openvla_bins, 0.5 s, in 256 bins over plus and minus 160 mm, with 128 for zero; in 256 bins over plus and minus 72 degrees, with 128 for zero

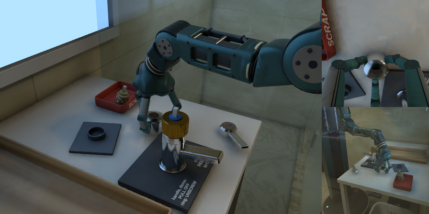R -21 36 741, -4 86 51, 60 43 -68, 52, tips 0 -33 152, 31 18 152, -29 17 152. Base. Camera 434, 4 -86 -51

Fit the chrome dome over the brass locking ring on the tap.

130 93 106 128 128 128 60 128 143 115 111 119 107 144 119 107 128 128 128
